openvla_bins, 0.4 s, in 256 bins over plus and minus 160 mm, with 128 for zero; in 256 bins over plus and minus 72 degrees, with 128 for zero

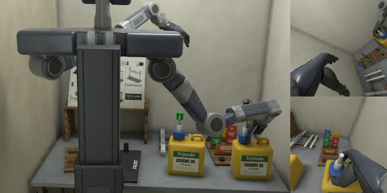R 470 185 1759, -41 83 38, 34 -25 91, 52, tips 15 13 125, 24 80 126, 6 78 126, -10 40 66, -21 39 60. L 152 -248 1860, 7 79 61, -98 18 -12, 96, tips 15 12 123, 21 -106 124, 4 -106 125, -13 -107 122, -28 -104 102. Base. Camera 859, 2 -96 -28

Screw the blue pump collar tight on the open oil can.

129 128 128 128 151 135 87 130 153 122 127 115 125 128 120 125 128 127 126 129 128 126 128 128 128 128 128 128 255 128 128 128 128 128 128 128 128 128 128 128 128 128 128 128 128 128 128
